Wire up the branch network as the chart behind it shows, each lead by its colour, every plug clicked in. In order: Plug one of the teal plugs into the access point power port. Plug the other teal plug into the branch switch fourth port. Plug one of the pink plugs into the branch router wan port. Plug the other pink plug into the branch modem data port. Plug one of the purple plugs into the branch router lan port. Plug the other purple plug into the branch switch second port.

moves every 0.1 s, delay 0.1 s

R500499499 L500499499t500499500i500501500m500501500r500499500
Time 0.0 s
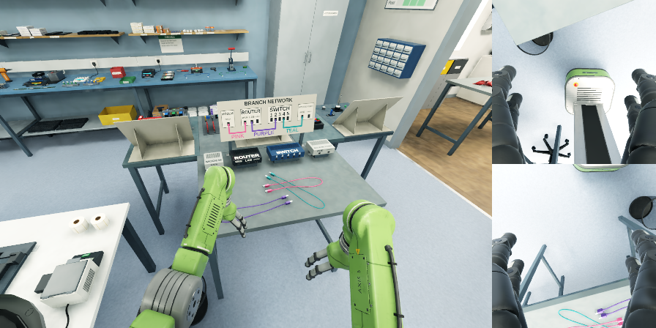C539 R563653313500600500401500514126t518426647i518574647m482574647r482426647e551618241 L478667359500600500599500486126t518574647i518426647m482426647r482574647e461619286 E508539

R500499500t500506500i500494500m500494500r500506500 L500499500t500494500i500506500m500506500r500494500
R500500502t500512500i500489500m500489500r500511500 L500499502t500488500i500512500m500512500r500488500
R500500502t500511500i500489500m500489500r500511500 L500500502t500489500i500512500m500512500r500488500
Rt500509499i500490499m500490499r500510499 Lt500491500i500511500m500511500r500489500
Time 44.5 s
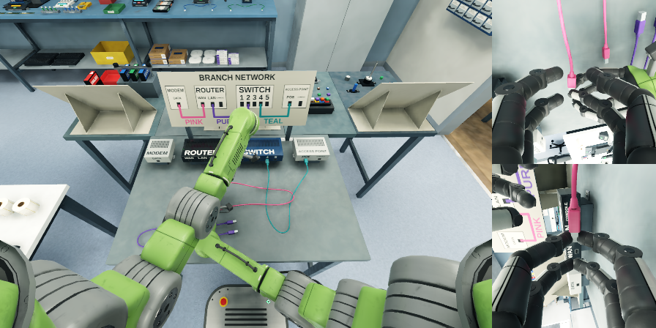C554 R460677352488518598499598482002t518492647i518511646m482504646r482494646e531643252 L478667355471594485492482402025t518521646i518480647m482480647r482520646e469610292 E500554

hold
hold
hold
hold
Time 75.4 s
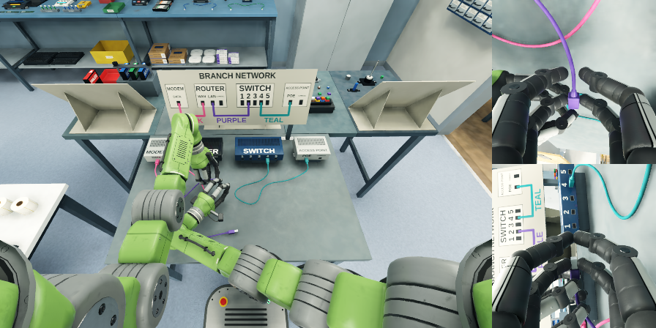C554 R476675349552517583495598483000t518493646i518507646m482511646r482489646e504629265 L463675356525594475528518594008t518511647i518487646m482486647r482514647e449610294 E500554

Lt500495500i500505500r500500499
Ri500496498 Lt500495500i500506500
Lt500496500i500505500
L501500498t500495499i500506499
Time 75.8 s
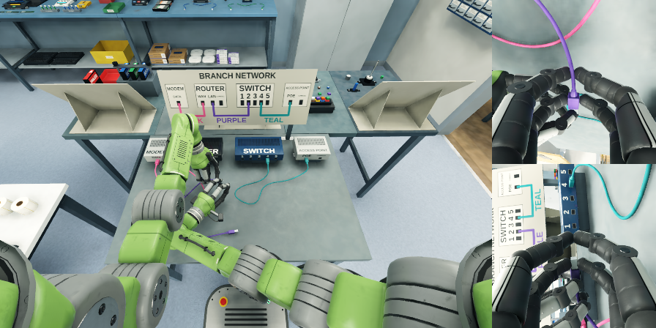C554 R476675349552517583495598483000t518493646i518506646m482511646r482490646e504629265 L463675356525594475528518594000t518506647i518491647m482486647r482515647e449610294 E500554

Lt500494499i500507499
Lt500498499i500508499
Lt500488494i500518491m500517493r500485494
Lt500477487i500532480m500532483r500470485
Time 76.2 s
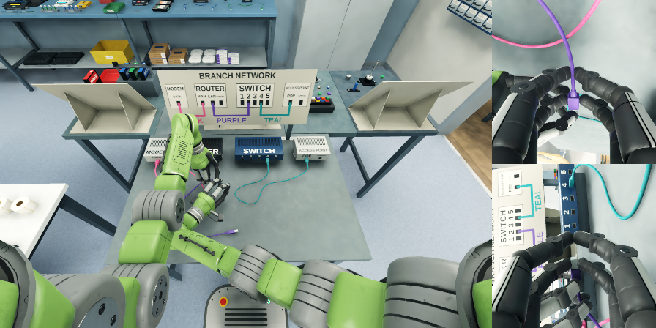C554 R476675349552517583495598483000t518493646i518506646m482511646r482490646e504629265 L463675356525594475528518594000t518506648i518492649m482486647r482515646e449611294 E500554

Lt500469480i500541469m500541473r500461475
Li500539470
Lt500472481
Rt500499499i500500499m500499499r500501499
Rt500492500i500507500m500504500r500496500
Rt500489501i500512501m500507501r500493501
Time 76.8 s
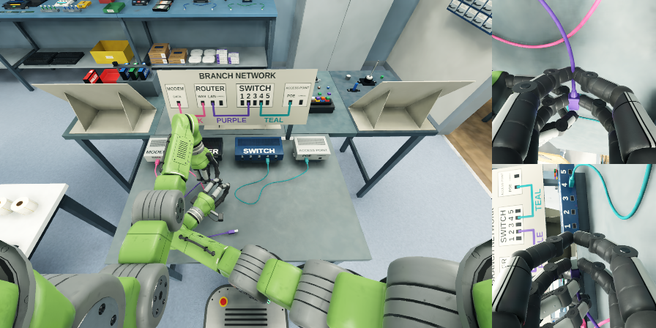C554 R476675349552517583495598483000t518492646i518507646m482511646r482489646e504629265 L463676356525594475528518594000t518503647i518494647m482488646r482512646e449611294 E500554

Rt500490501m500507501r500493501
hold
Rt500499500m500502500r500498500
hold
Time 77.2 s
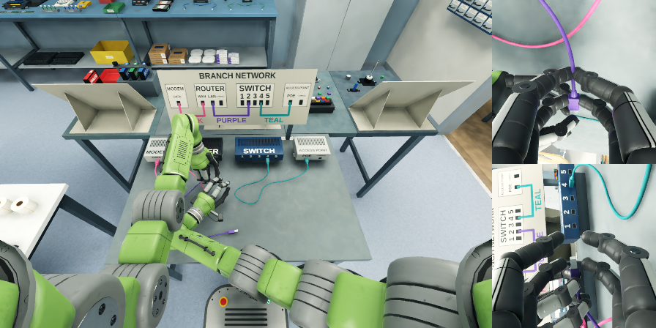C554 R476675349552517583495598483021t518482647i518518647m482518647r482482647e504629265 L463675356525594475528518594000t518503647i518494647m482489646r482512646e449611294 E500554

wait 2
R501499498t500499500i500501500m500501500r500499500
R500498491
R499497484500498500500 L501499499500499500500
R501496480498492501500 L500499500500495502500
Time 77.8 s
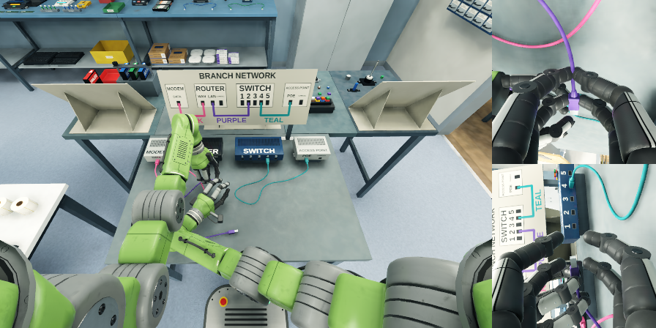C554 R476674346551517584495598483022t518481647i518519647m482519647r482481647e506630262 L463676356525594475528518594000t518503647i518494647m482489646r482512646e449611294 E500554

R506495478495485501500 L499499500501491503500
R514496482492479502500 L498499501501485505500
R521497490490474502500 L497499502501478508500
R524498494486472502500 L495499503502472509500
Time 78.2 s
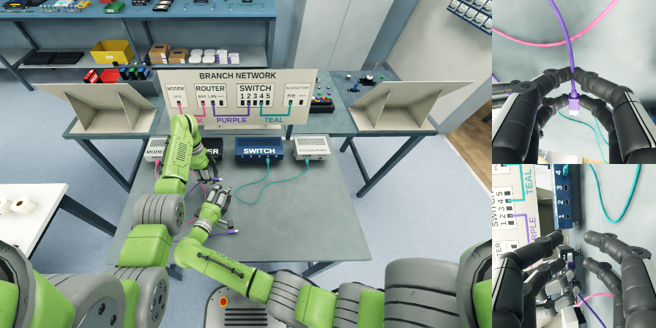C554 R481674339519533593501594467022t518481647i518519647m482519647r482481647e533640249 L461675358521596483498518598000t518503647i518494647m482489646r482512646e449614292 E500554

R527498486477477501500 L493500504503468509500
R528497476467485498500 L492499505503465509500
R528498467459494494500 L492499504504464507500
R527500460453500490500 L491500505505463506500
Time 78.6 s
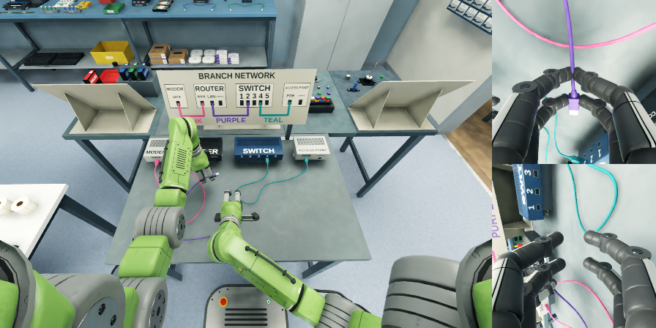C554 R491674329505570572512571430022t518481647i518519647m482519647r482481647e550636240 L457675360516599496453511587000t518503647i518494647m482489646r482512646e448620286 E500554

R527503457449502488500 L490500505505461505500
R525505459450503489500 L491500505506460504500
R518503470462503492500 L492500505507461502500
R511502481477502495500 L492499505508462501500
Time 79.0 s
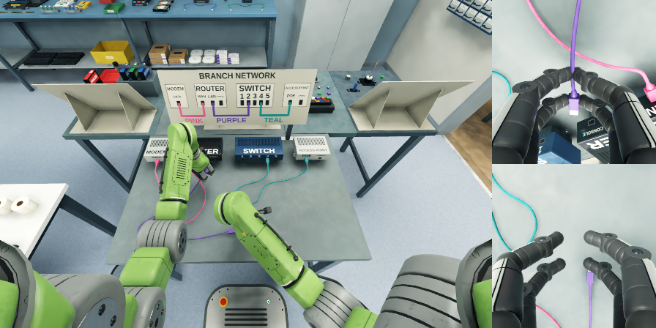C554 R502676312518597514517510402022t518481647i518519647m482519647r482481647e543628247 L454676363507599512411501546000t518503647i518494647m482489646r482512646e449626279 E500554

R506502490489502497500 L493501505508465499500
L494503506508469498500
L495510509505478499500
R501500500499500500500 L497515513503487499500
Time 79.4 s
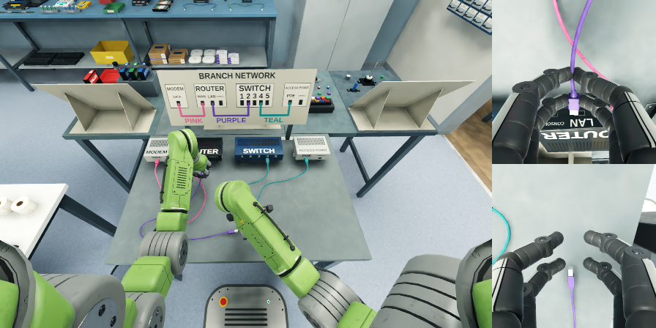C554 R503677309520598504516501401022t518481647i518519647m482519647r482481647e541626250 L450678367501597524400500503000t518503647i518494647m482489646r482512646e449630276 E500554

L499514511502494500500
L500509507
hold
R500499498 L501500499
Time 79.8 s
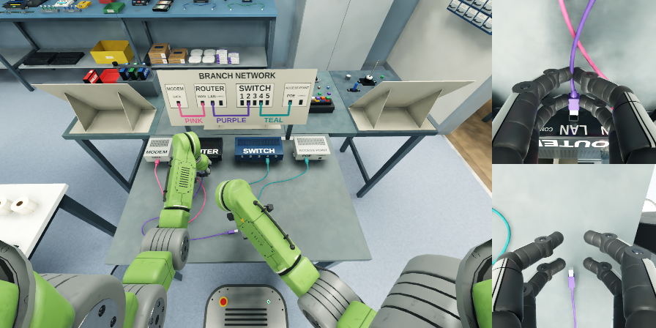C554 R503677309520598503516500401022t518481647i518519647m482519647r482481647e541625249 L450682371499597525400500498000t518503647i518494647m482489646r482512646e450630278 E500554

hold
hold
hold
L499499505497502498500
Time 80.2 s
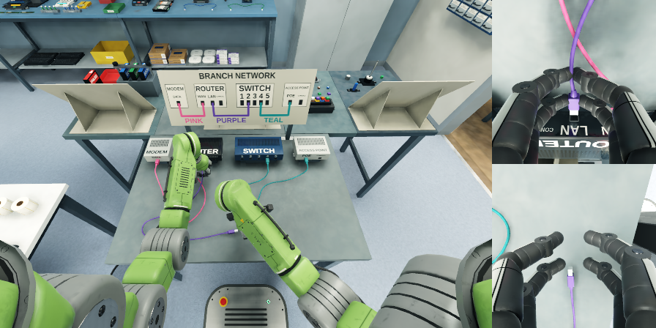C554 R503677309520598503516500401022t518481647i518519647m482519647r482481647e541626250 L450682371499597526400500498000t518503647i518494647m482489646r482512646e450631278 E500554

L497498510495504497500
L498498509496503498500
L500499505
L501499503
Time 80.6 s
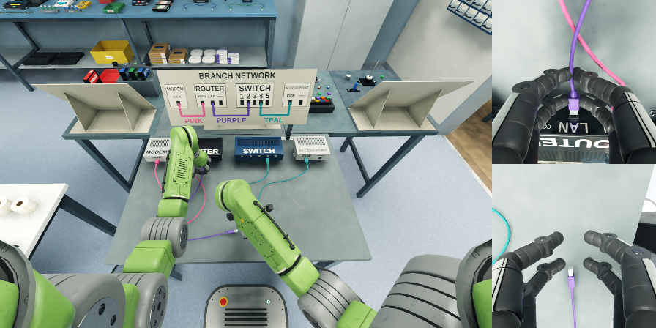C554 R503677309520598503516500401022t518481647i518519647m482519647r482481647e541625249 L449682374503598520400503501000t518503647i518494647m482489646r482512646e449627284 E500554

L501498504
L500498506
L500498508
hold
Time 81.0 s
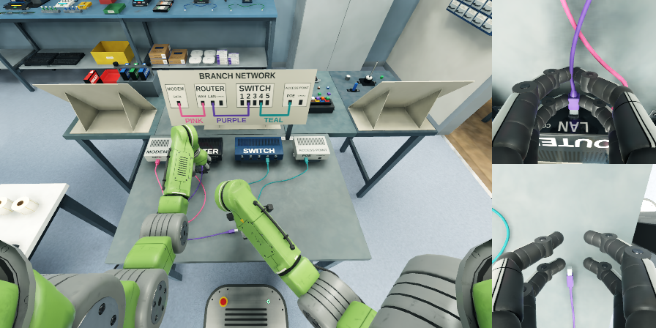C554 R503677310520598503516500401022t518481647i518519647m482519647r482481647e541626251 L449682377503598519400503501000t518503647i518494647m482488646r482512645e449626288 E500554

hold
hold
L500497499e500499495
Re500502500 L500496493e500500489
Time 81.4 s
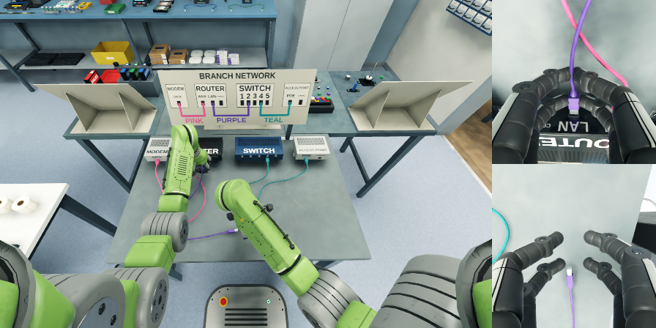C554 R503677310520598503516500401022t518481647i518519647m482519647r482481647e541626251 L449682376503598520400503501000t518503647i518494647m482488646r482512645e449627287 E500554

hold
L501499499
L500497502
L500498503
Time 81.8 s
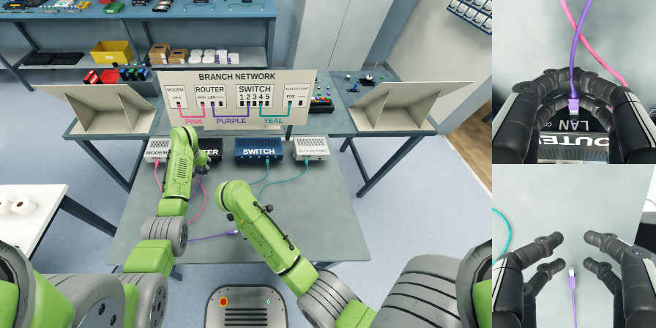C554 R503678309520598503516500401022t518481647i518519647m482519647r482481647e541627250 L449682375503598520400503501000t518503647i518494647m482488646r482512645e449627285 E500554

L500499505
L501500506
hold
hold
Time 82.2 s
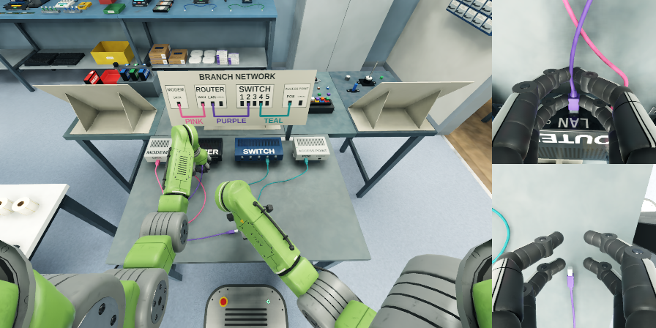C554 R503678309520598503516500401022t518481647i518519647m482519647r482481647e541627250 L449683377503598520400503501000t518503647i518494647m482488646r482512645e449626287 E500554

L500499501
hold
hold
L500498503
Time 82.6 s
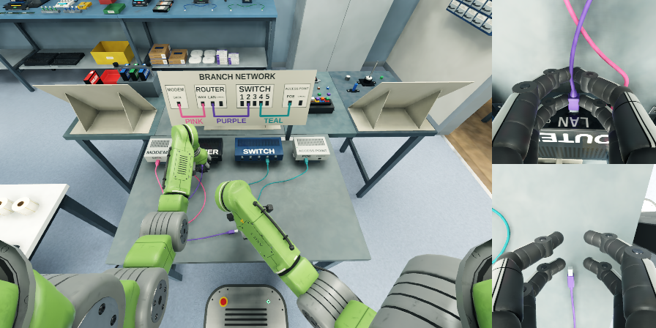C554 R503678309520598503516500401022t518481647i518519647m482519647r482481647e541627250 L449683377503598520400503501000t518503647i518494647m482488646r482512645e449626287 E500554

L500499506
L500499508
L500498510
L500498512
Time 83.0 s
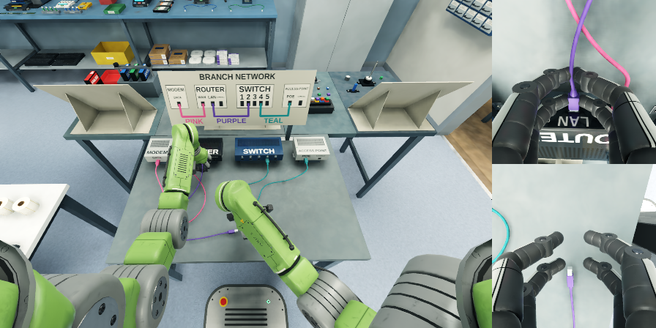C554 R503678310520598503516500401022t518481647i518519647m482519647r482481647e541627251 L449683379503598520400503501000t518503647i518494647m482488646r482512645e449625291 E500554

L500499510
L500497510
L500498509
L500498505
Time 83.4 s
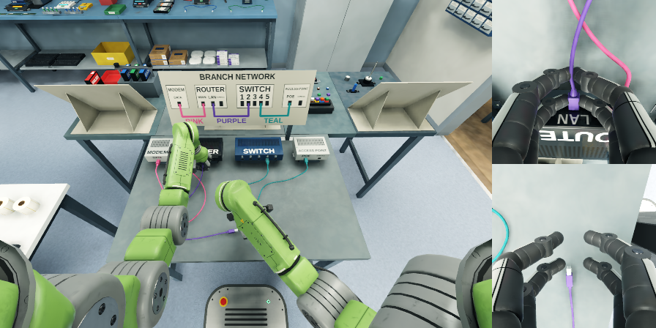C554 R503678310520598503516500401022t518481647i518519647m482519647r482481647e541627252 L449683380503598519400503501000t518503647i518494647m482488646r482512645e449624292 E500554

L500498501
L500498499
L500498497
L500498497
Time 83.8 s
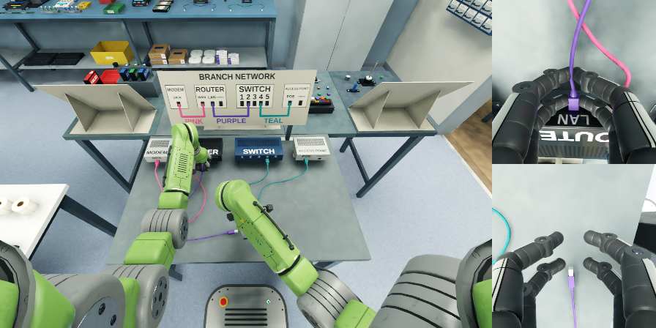C554 R503678309520598503516500401022t518481647i518519647m482519647r482481647e541627250 L449683378503598520400503501000t518503647i518494647m482488646r482512645e449625288 E500554

hold
hold
hold
L501498499t500473481i500539471m500539474r500463476
L501498501t500482488i500529481m500529483r500472485
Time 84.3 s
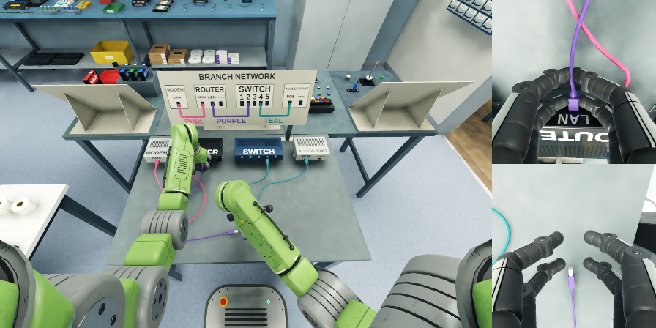C554 R503678309520598503516500401022t518481647i518519647m482519647r482481647e541627249 L449683378503598520400503501000t518503647i518494647m482488646r482512645e449625288 E500554

Lt500501496i500506494m500509495r500492496
R500500499 Lt500515500i500488499m500493500r500506501
R494504500 Lt500517501i500484500m500491500r500509501
R487509500 L500498500i500482502m500491501r500509502
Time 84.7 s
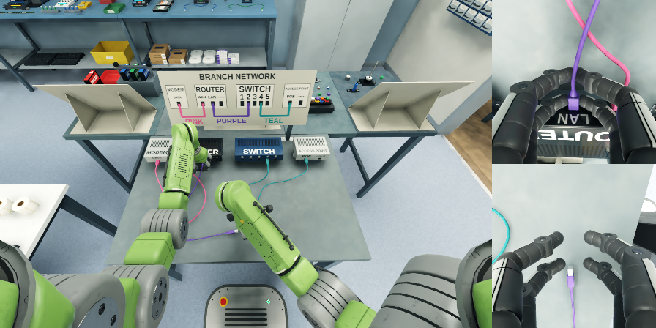C554 R503678309520598503516500401022t518481647i518519647m482519647r482481647e540627250 L449682379503598520400503501005t518512645i518490645m482485646r482515646e449625289 E500554

R481515500500499500500 L500495498t500505501i500491501m500495501r500505501
R478519499 L500490496500502500500i500498500m500499500r500501500
R483520499501499500500 L499484493498510501500
R491519499t500503500i500496500m500496500r500503500 L496481491496519502500i500502500
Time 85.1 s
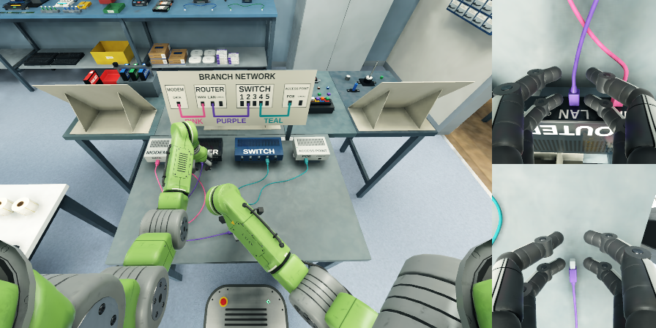C554 R494685309521598503517499401022t518481647i518519647m482519647r482481647e536630253 L449679377503598520400503505027t518521647i518478646m482479647r482521647e448624288 E500554

R498514499t500505500i500494500m500494500r500505500 L495484490494530502500
R501509499t500505500i500494500r500505500 L494489489493540503500
R501504499t500505500i500494500m500494500r500505500 L494490489492547502500
Rt500505500i500494500m500495500r500505500 L493491489492550500500
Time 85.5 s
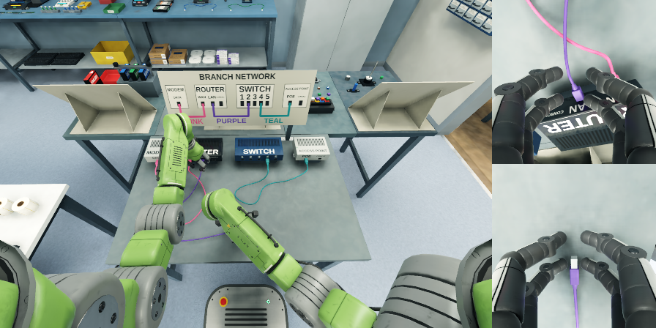C554 R493690310521598504517500401012t518486647i518514647m482514647r482485647e536632254 L447673373507599509415501553025t518521647i518480646m482479646r482520647e446618292 E500554

Rt500505500i500494500m500495500r500505500 L491491489492551497500
Rt500505500i500494499m500495500r500505500 L491492488492551495500
Rt500505500i500494499m500501500r500500501 L492491488494549494500
Rt500502499i500496498m500496499r500504499 L493491489495547492500
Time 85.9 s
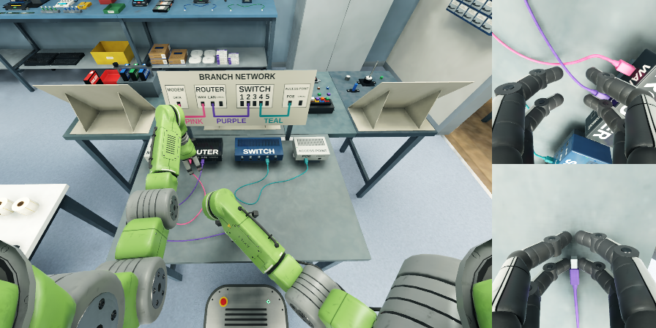C554 R493690310520598504517500401000t518492647i518507647m482511647r482489647e536632254 L443670368512599490476513596025t518521647i518480646m482479646r482520647e443608298 E500554

R502504498t500510495i500484492m500484493r500516493 L494491489495546490500
Rt500513493i500480489m500479490r500520490 L494492489495544489500
Rt500505497i500491496m500490496r500510496 L495494492496533491500e496486512
Rt500501499i500497499m500496499r500503499 L497495495498520494500e498496508
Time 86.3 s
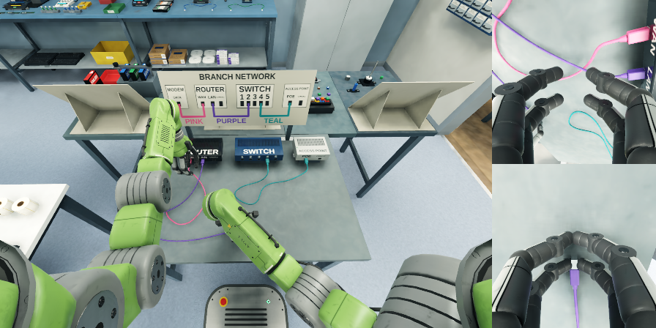C554 R493690310520598504517501401000t518494646i518505646m482509646r482491646e536632253 L440666363514595474542518589025t518521647i518480646m482479646r482520647e441599303 E500554

Rt500500499i500498499 L499498497499509497500e499499504
hold
Rr500504499
L501499499
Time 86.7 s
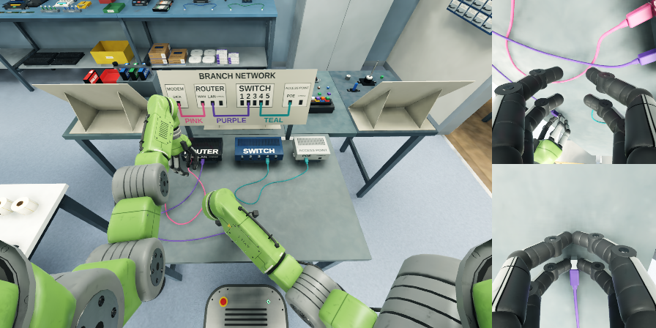C554 R493690310520598504517501401000t518492646i518505646m482510646r482490646e536632253 L440665362515595471553517583025t518521647i518480646m482479646r482520647e441598304 E500554

hold
R502501499499500499500
R503498500500501498500
R504490506506504495500m500496499
R505483512513508492500
R505482517520513489500
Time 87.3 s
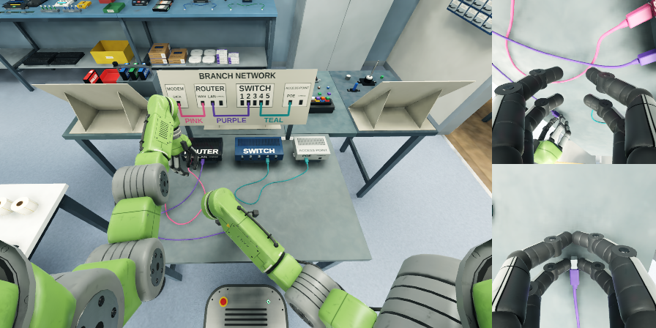C554 R494687312525596509513506401000t518492646i518505646m482510646r482489646e535631253 L440665362515594471553517583025t518521647i518480646m482479646r482520647e441598304 E500554

R506484522526516487500 L503499498
R507485525530516487500t500503499 L513499498
R507487527532516488500 L526499499
R508491527532514490500 L542499499
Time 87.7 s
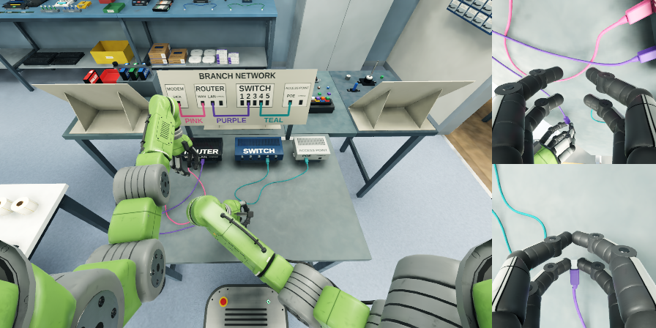C554 R498680323547581536495543410000t518492646i518505646m482510646r482489646e530631255 L444665362515595471553517583025t518521647i518480646m482479646r482520647e444599303 E500554

R509494527532512492500 L557499498
R510497528533510493500 L566499498
R509498528534508494500 L569499498
R509498529534506495500 L564500498501500500500
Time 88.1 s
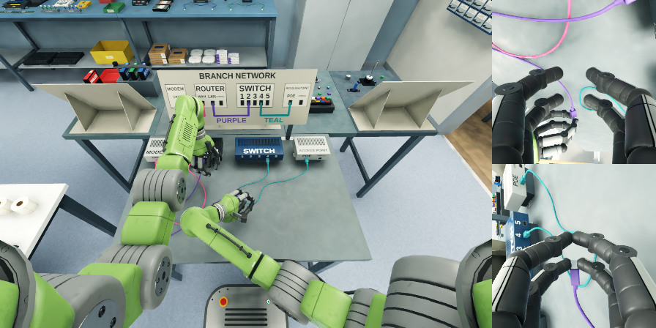C554 R501677336564550558489581443000t518492646i518505646m482510646r482489646e524634258 L469665362514595471553518583025t518521647i518480646m482479646r482520647e456602303 E500554

R509499527532504496500 L555502497
R506499520524502497500e487496513 L540503497
R503499511515501498500e490495510 L523503497
R502500504507500499500 L509501497
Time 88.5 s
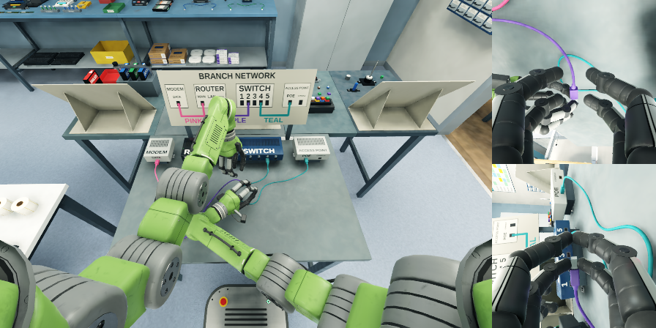C554 R504675347570520569491598481000t518492646i518505646m482510646r482489646e518634262 L490667361514595471553518583025t518521647i518480646m482479646r482520647e464604303 E500554

L502500498
R501499499
hold
hold
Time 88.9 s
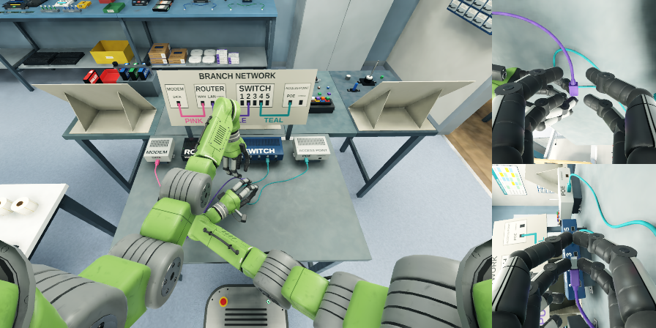C554 R504675348570517570492598485000t518492646i518505646m482510646r482489646e518634263 L491667361514595471553517583025t518521647i518480646m482479646r482520647e464604304 E500554

hold
hold
L499500498
hold
hold
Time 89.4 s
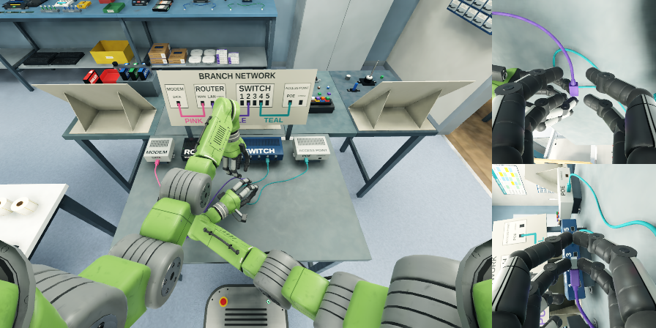C554 R504675348570517570492598484000t518492646i518505646m482510646r482489646e518634263 L491667361514595471553517583025t518521647i518480646m482479646r482520647e464604303 E500554

L501499499
hold
hold
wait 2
L501504496499498499500
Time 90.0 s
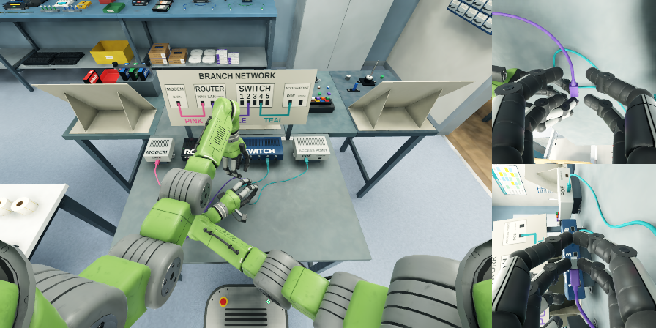C554 R504675348570517570492598484000t518492646i518505646m482510646r482489646e518634263 L491667361514595471553517583025t518521647i518480646m482479646r482520647e464604303 E500554

L502510494498495498500
L503515492498494498500
L504516492499495498500t500496500i500502500m500502500r500497500
L503514494500497499500t500494500i500504500m500505500r500495500
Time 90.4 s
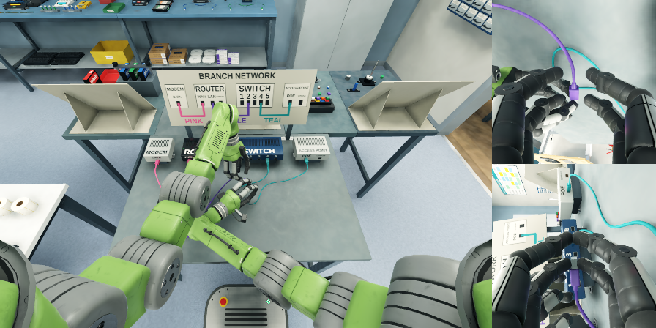C554 R504675348570517570492598484000t518492646i518505646m482510646r482489646e518634263 L492672359519594470548518586025t518520647i518480646m482479646r482520647e463609302 E500554

L502509496t500494500i500504500r500495500
L501504497t500494500i500504500m500505500r500495500
L501500498t500494500i500504500m500505500r500495500
Lt500494500i500504500m500505500r500495500
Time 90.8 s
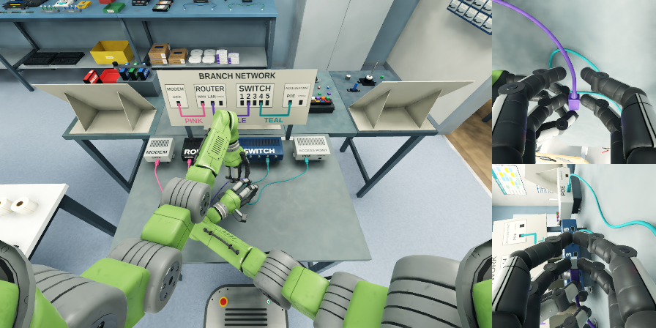C554 R504675348570517570492598484000t518492646i518505646m482510646r482489646e518634263 L493676357520593470547518587012t518513647i518484646m482485646r482515647e463610301 E500554

Lt500494500i500504500m500502500r500499500
Lt500494499i500505500m500500499
Li500505500m500500499r500500499
L500500499t500496500i500505500
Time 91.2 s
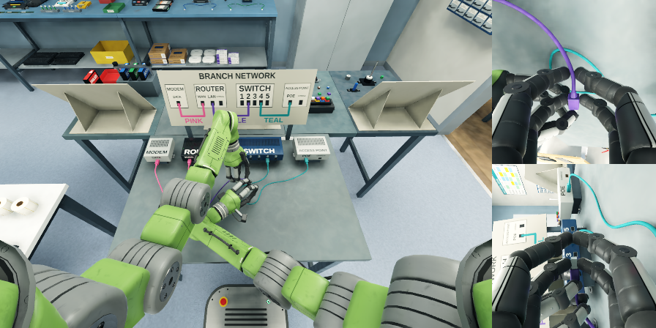C554 R504675348570517570492598484000t518492646i518505646m482510646r482489646e518634263 L493675357520594470547518587000t518505647i518489646m482485647r482514647e463610301 E500554

Lt500496500i500505500
L501500499t500495500i500506500
Li500507499
Lt500498499i500508499m500500501
